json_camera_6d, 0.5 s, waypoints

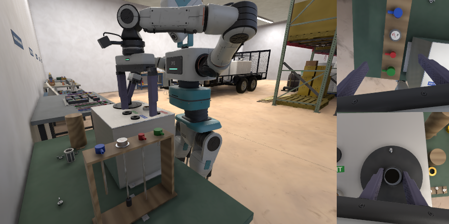R -251 -71 947, -33 94 12, -42 -25 87, 48. L -100 -11 508, 2 96 28, -78 -16 61, 128. Base. Camera 522, -2 -96 -28
{"right": {"position": [-0.251, -0.071, 0.947], "rotation": [-0.848, -0.235, -0.475, -0.418, -0.253, 0.872], "gripper": 0.048}, "left": {"position": [-0.100, -0.011, 0.508], "rotation": [-0.627, 0.230, -0.744, -0.779, -0.162, 0.606], "gripper": 0.128}, "base": [0.000, 0.000, 0.000]}

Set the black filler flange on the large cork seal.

{"right": {"position": [-0.251, -0.071, 0.947], "rotation": [-0.848, -0.235, -0.475, -0.418, -0.253, 0.872], "gripper": 0.062}, "left": {"position": [-0.099, -0.012, 0.509], "rotation": [-0.627, 0.230, -0.744, -0.779, -0.162, 0.606], "gripper": 0.128}, "base": [0.000, 0.000, 0.000]}
